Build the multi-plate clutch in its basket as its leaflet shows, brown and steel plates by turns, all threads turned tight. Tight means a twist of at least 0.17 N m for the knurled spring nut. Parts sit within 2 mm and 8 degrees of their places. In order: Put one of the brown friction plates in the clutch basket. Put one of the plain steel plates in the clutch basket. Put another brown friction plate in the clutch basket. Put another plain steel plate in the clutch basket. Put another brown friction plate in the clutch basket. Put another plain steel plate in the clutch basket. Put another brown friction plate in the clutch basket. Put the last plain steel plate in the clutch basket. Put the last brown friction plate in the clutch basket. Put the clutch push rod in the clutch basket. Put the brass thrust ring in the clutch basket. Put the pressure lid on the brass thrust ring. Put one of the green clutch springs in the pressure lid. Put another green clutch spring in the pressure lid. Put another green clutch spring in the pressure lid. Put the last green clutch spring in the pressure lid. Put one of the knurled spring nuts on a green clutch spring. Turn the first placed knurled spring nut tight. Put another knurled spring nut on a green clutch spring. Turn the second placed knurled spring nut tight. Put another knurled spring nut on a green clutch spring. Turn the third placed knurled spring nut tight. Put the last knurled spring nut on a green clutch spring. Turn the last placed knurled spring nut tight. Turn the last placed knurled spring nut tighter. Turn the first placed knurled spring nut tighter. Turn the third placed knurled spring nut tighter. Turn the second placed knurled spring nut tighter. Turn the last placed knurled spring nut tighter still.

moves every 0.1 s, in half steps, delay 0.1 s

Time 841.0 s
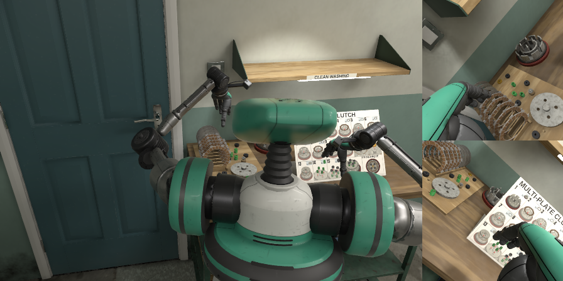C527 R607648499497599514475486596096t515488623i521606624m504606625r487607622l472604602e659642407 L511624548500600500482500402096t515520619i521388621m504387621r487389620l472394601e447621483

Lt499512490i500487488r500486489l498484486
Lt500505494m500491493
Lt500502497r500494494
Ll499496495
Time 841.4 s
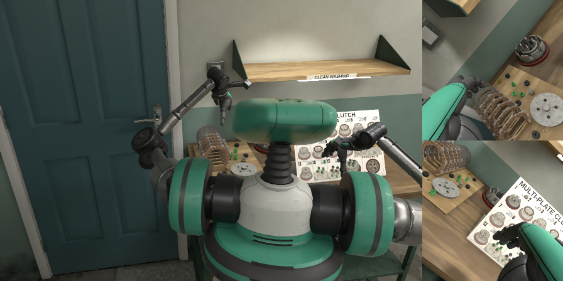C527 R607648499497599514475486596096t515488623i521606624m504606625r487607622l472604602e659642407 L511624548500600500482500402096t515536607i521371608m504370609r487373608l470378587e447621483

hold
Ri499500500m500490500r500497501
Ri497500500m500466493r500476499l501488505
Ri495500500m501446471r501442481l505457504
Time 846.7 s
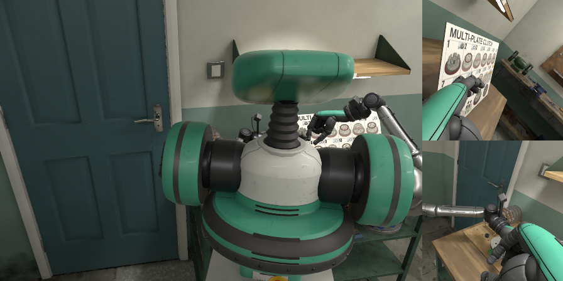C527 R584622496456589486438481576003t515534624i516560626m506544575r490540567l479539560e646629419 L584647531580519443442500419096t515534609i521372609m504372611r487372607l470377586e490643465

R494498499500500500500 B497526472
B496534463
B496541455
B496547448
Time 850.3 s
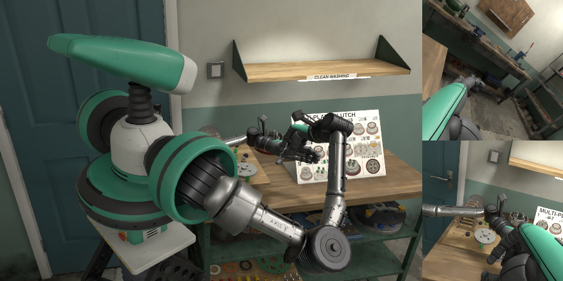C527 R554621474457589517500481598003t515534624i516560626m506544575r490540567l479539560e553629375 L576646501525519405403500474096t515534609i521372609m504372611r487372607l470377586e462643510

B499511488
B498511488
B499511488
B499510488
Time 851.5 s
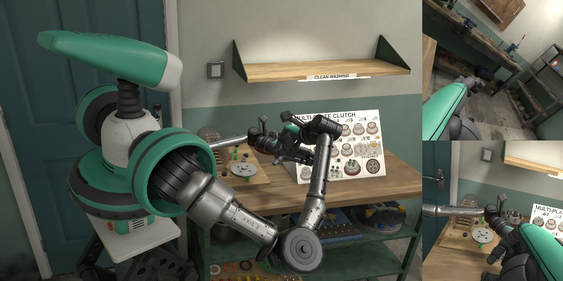C527 R549621472459589521509481598003t515534624i516560626m506544575r490540567l479539560e539629375 L574646498517519403401500483096t515534609i521372609m504372611r487372607l470377586e461643517

B499504495
B500503496
B500502497
hold
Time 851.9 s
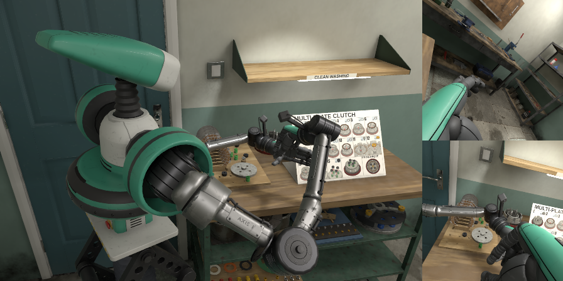C527 R548621472459589522511481598003t515534624i516560626m506544575r490540567l479539560e537629375 L573646497515519403401500485096t515534609i521372609m504372611r487372607l470377586e461643518

hold
hold
hold
hold
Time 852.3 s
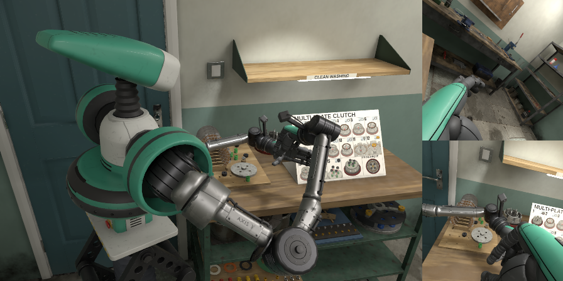C527 R548621472459589522511481598003t515534624i516560626m506544575r490540567l479539560e537629375 L573646497515519403401500485096t515534609i521372609m504372611r487372607l470377586e461643519

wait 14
Lt500499501i499502502m500503501
Lt500495506i498507507m500522505r500511506l500503504
Lt501488510i496515511m500563495r500552507l502528518
Lt500483511i496519511m502573473r502581479l506567512
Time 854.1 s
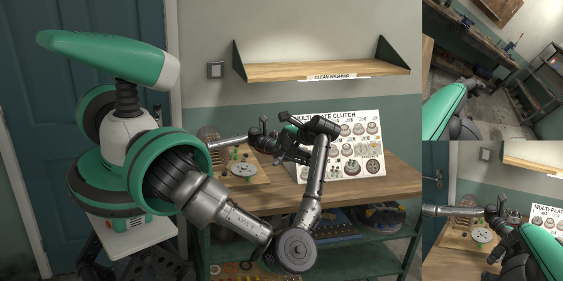C527 R548621472459589522511481598003t515534624i516560626m506544575r490540567l479539560e537629375 L573646497515519403401500485096t515530613i519376614m504388615r487380611l470379589e461643519

Lt502485508i496515508m503554460r502568454l508576479
Li498508504r503531456l507550459
Lt499495502m501506487l503516467
Lm500501496l501501485
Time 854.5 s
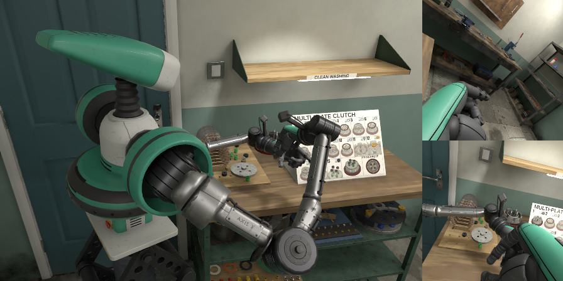C527 R548621472459589522511481598003t515534624i516560626m506544575r490540567l479539560e537629375 L573646497515519403401500485074t517514623i515394623m506456577r490459570l478461570e461643518

Lr500500498
Rt500496501i499506501m500500501 Ll500500496
Rt500477502i499527500m499505514r499500504l500500502 Ll500500498
Rt499455497i498551492m498534537r498514534l500502521
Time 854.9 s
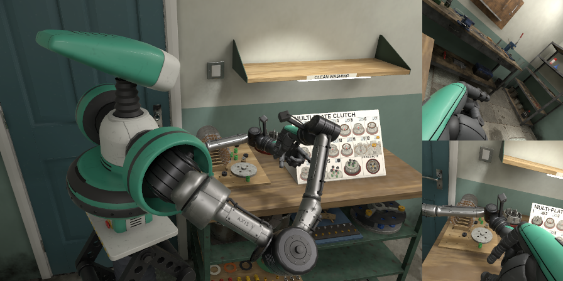C527 R548621472459589522511481598008t515531625i515564626m506544576r490540567l479539560e537629375 L573646497515519403401500485072t515512623i515395624m506456575r490459566l478461560e461643519

Rt499443486i505554485m497564536r494553548l496527543
Rt499455483i505537485m499575515r498579532l490568533
Rt499475485m500550497r500573502l489578503
Rt501490492i503510493m501523494
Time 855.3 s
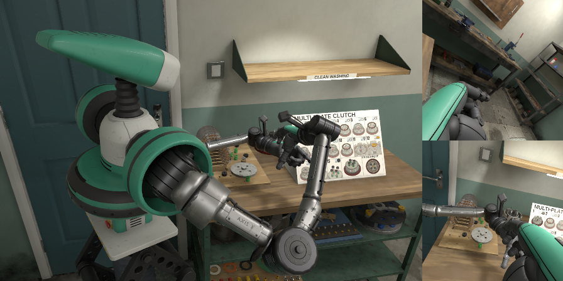C527 R548621472459589522511481598096t514470613i519623612m503615614r486604615l471587606e537629375 L573646497515519403401500485072t515512623i515395624m506456575r490459566l478461560e461643519

Rt501496495m500509495r501516492l501520485
Rt501500500i501501499m500502500r500503499l502506494 Lt500499500i500501500
R503494490502504507500l502503497 L492490506504498501500t500494502i500506502
R509486476506510515500l500502498 L482474516510494503500t500489501i500511501
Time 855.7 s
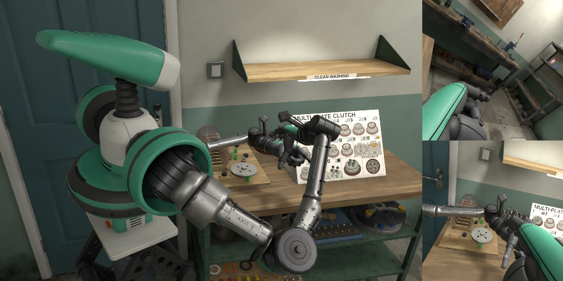C527 R548621472459588522511481598096t515465608i521628608m504629610r488629606l470622587e537629375 L573646497515519403401500485070t515511623i515396624m506456575r490459566l478461560e461643519

R517474452510520529500 L464450530519486505500t500485501i500515501e448508553
R524462431514530543500 L446426543530480507500i500511500
R529454415516536552500 L433412549535478508500t500490500i500510500
R529452409518538557500 L429406550538476508500t500489500i500511500
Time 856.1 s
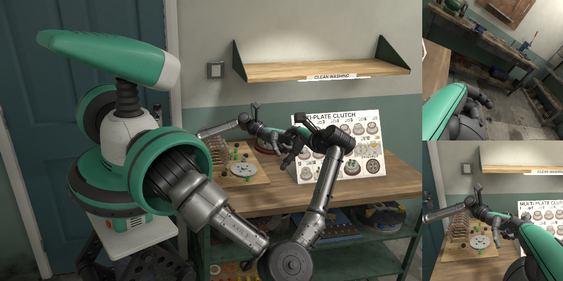C527 R552615461444574537532478592096t515466609i521627609m504628611r488628606l470623586e532630365 L565635504524536410404499474047t515496625i515412626m506456575r490459566l478461560e451645528

R530452408518540557500 L431406552539476509500t500489500i500511500
R531452409517540558500e437524450 L432404553539476509500t500490500i500511500
R529454412518538557500 L432404553538476511500t500491500i500512500
R525458417518534554500 L431406555538476511500t500491500i500513500
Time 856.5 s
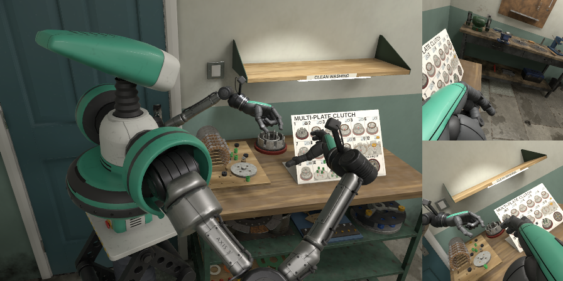C527 R558603443435542563564487576096t515466609i521627609m504628611r488628607l470623586e520632351 L551617515536561429410503457027t515483625i515426626m506456575r490459566l478461560e440636544

R517466436512526541500 L433406556539476512500t500490500i500512500
R511478459508516528500 L434406554539476512500t500489500i500507500
R505490481504508514500 L435406553538476511500t500494498i501508498m500500499
R504498493 L438412550538476511500t500499500i500501500e491420529
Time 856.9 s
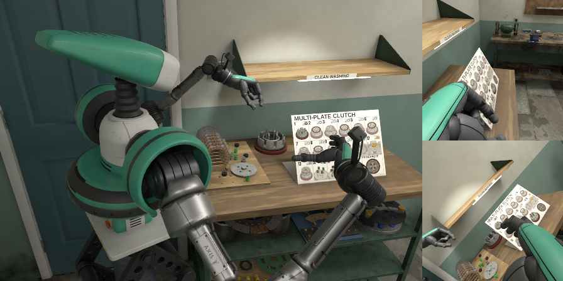C527 R561596432438519576578500563096t515466609i521627609m504628611r488628607l470623586e511637348 L537599528542580456419511442008t515471625i515439626m506456575r490459566l478461560e436622553

L448428540532482508500t500497500e488428524
L463448529522488505500t501489497i502510496m500500499r500500499l501500499
L479472516512492505500t500499500i500500499r500501500l501500500
Lt500501501i500497501m500500501
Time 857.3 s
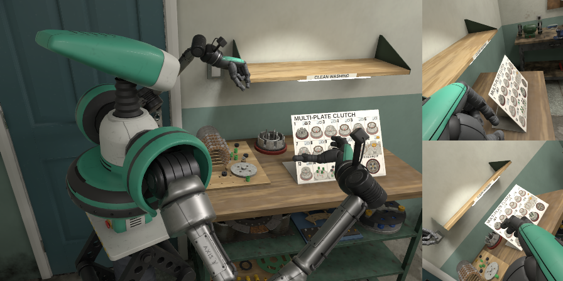C527 R561596432439519577578500563096t515466609i521627609m504628611r488628607l470623586e510637348 L528587535542588477425519436001t515466624i516443625m506456574r490459566l479461560e433609558

hold
hold
Lt500499500
B500497504
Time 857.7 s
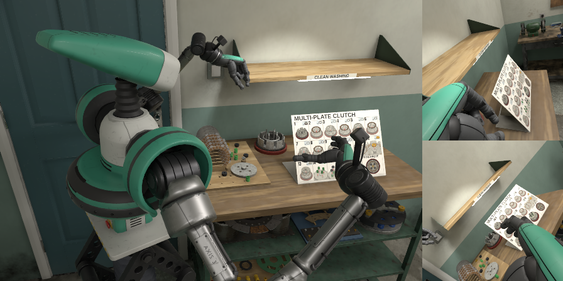C527 R561596432438519577578500563096t515466609i521627609m504628611r488628607l470623586e510637348 L527585536541589479426519435004t515467625i516440626m506456574r490460566l479461560e434608558

B500490515
B500481529
B500473542
B500466554
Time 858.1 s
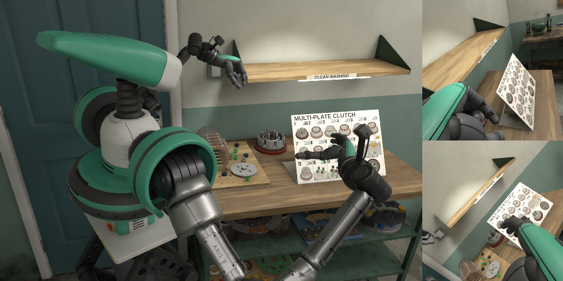C527 R564596435434519573574500567096t515466609i521627609m504628611r488628607l470623586e516637347 L523586538543589481430519431003t515466625i516440626m506456574r490460566l479461560e431608555

B501459563
B501454571
B502451575
R503500500 B502451578
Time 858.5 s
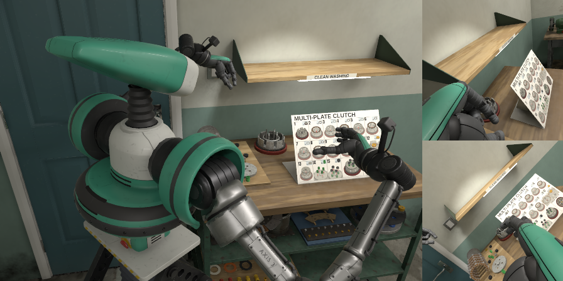C527 R573596444422519559560500580096t515466609i521627609m504628611r488628607l470623586e541637349 L514585537545589490444519419003t515466625i516440626m506456574r490460566l479461560e421608538

B502451577
B501453574
B501457567
B501463559
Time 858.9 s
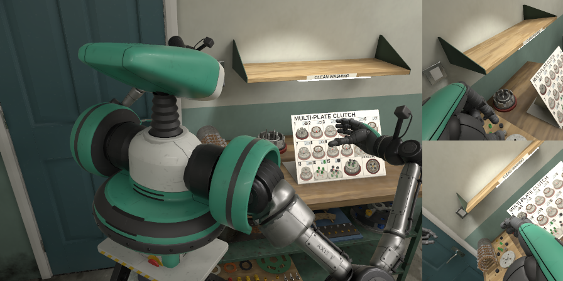C527 R582596457411519541541500591096t515466609i521627609m504628611r488628607l470623586e571637357 L504585534546589500463519409003t515466625i516440626m506456574r490460566l479461560e412608515

B501469548
B500477536
B499486522
B500494511
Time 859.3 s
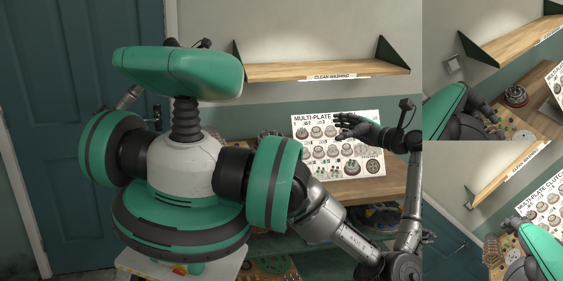C527 R586596465406519529529500596096t515466609i521627609m504628611r488628607l470623586e590637366 L499585532546589506475519405003t515466625i516440626m506456574r490460566l479461560e409608499

B504496511
B509494520
B510493524
B507495516
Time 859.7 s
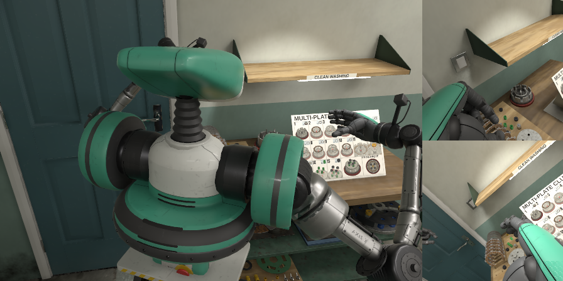C527 R584595471405519524525500597096t515466609i521627609m504628611r488628607l470623586e594637371 L494585534546588508480519404003t515466625i516440626m506456574r490460566l479461560e408608496

hold
B501499502
B501499503
B501499505
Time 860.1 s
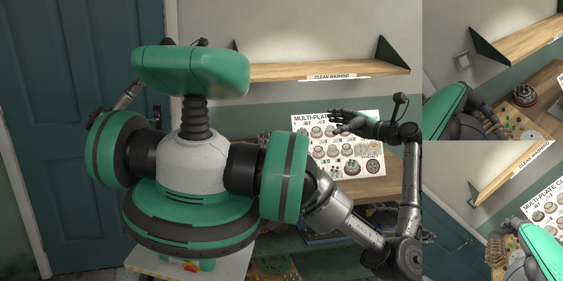C527 R585596474404519522523500597096t515466609i521627609m504628611r488628607l470623586e597637376 L494585535545589509482519403003t515466625i516440626m506456575r490460566l479461560e407608495

B502498506
B504497508
B505497510
B505497511
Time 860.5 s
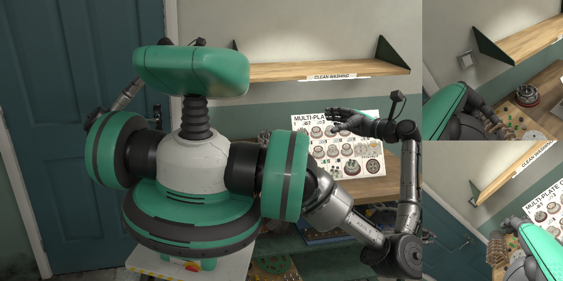C527 R585596477404519520521500598096t515466609i521627609m504628611r488628607l470623586e599637379 L493585536545589510484519403003t515466625i516440626m506456575r490460566l479461560e407608495

B505496512
B505496513
B506496515
B506495515
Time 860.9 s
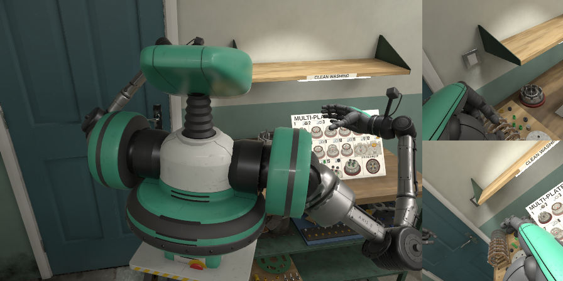C527 R584596482403519517517500599096t515466609i521627609m504628611r488628607l470623586e601637384 L490585538545589512487519403003t515466625i516440626m506456575r490460566l479461560e406608493

B507495516
B507495517
B508495518
B507494518
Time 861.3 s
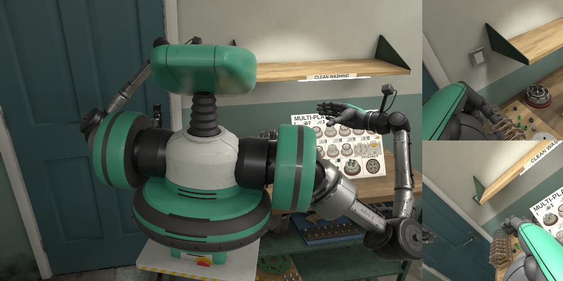C527 R584596489403519512512500599096t515466609i521627609m504628611r488628607l470623586e605637392 L486585540544589514492519402003t515466625i516440626m506456575r490460566l479461560e405608492

B508494518
B508494518
B508495518
B507495518
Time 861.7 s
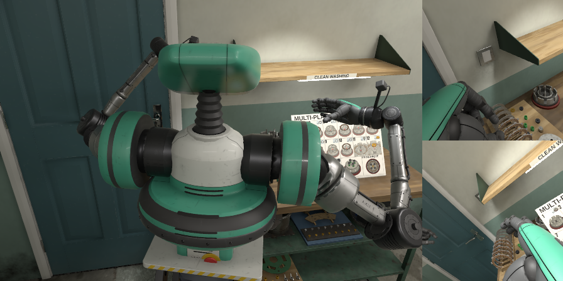C527 R583596497402519507507500600096t515466609i521627609m504628611r488628607l470623586e609637401 L483585543543589516497519402003t515466625i516440626m506456575r490460566l479461560e403608490

B507495518
B507494518
B507495517
B507495516
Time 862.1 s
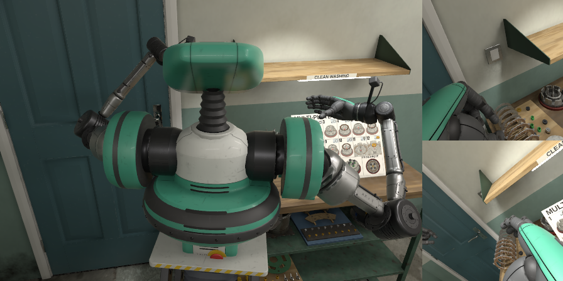C527 R580596504402519502502500600096t515466609i521627609m504628611r488628607l470623586e612637409 L478585544543589518503519402003t515466625i516440626m506456575r490460566l479461560e402608487

B507495515
B506495515
B506496514
B505496513
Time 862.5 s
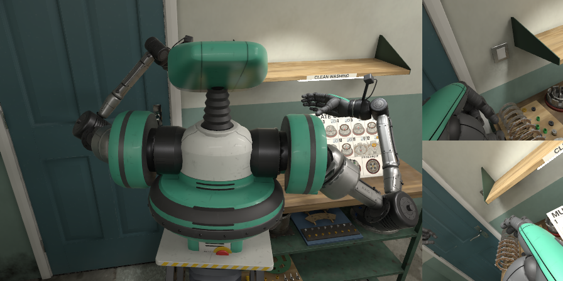C527 R579596509402519498498500600096t515466609i521627609m504628611r488628607l470623586e615637417 L476585546542589520506519402003t515466625i516440626m506456575r490460566l479461560e401608485

B505497511
B504497510
B504498508
B503498507
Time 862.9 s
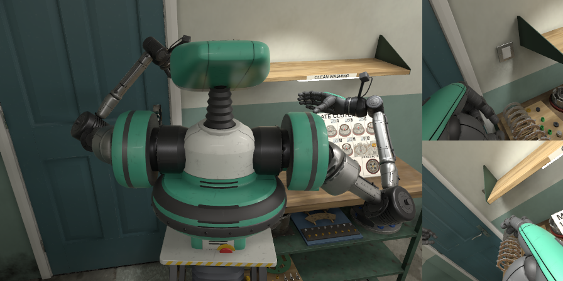C527 R577596514402519494494500600096t515466609i521627609m504628611r488628607l470623586e616637423 L472585547541589521510519402003t515466625i516440626m506456575r490460566l479461560e401608484

B502498505
B501498504
hold
hold
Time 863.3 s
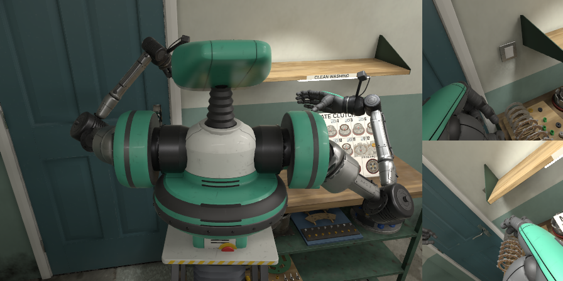C527 R577596516402519493493500600096t515466609i521627609m504628611r488628607l470623586e617637426 L471585547541589522511519402003t515466625i516440626m506456575r490460566l479461560e401608483

hold
hold
hold
hold
hold
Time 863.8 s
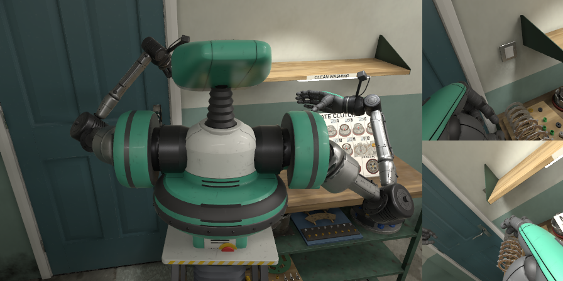C527 R577596516402519493493500600096t515466609i521627609m504628611r488628607l470623586e617637426 L471585547541589522511519402003t515466625i516440626m506456575r490460566l479461560e401608483

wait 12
Lt500501500i499498500
Lt499512502i499484501m499499506r500500502
Lt497536501i499460497m498483528r500498517l501503507
Lt500556490i501444487m497446539r497468544l498490533
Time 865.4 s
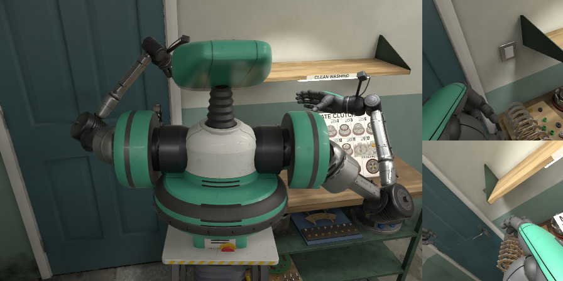C527 R577596516402519493493500600096t515466609i521627609m504628611r488628607l470623586e617637426 L471585547541589522511519402008t515469625i515436626m506456576r490460567l479461560e401608483

Lt500553482i502449481m498425526r494428541l493452544
Lt499534481i505471485m500433503r498415516l489417516
Lt501516488i505488492l492428489
Lm501487494l497463479
